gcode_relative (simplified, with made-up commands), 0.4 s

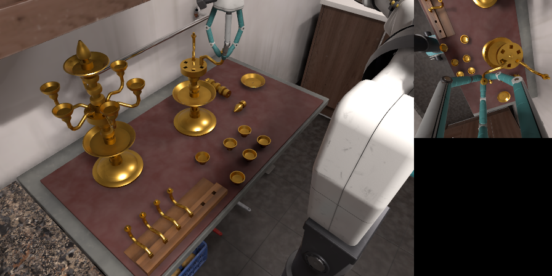R 515 -252 326, 6 -2 -100, 72 -69 5, 8, tips 0 -9 198, 11 6 199, -9 6 199. Base. Camera -21 363 791, 50 -51 -70, -71 -70 1

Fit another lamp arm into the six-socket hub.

G91 G1 X-1.6 Y0.3 Z-1.5 A-0.7 B-0.6 C0.7 S19.7
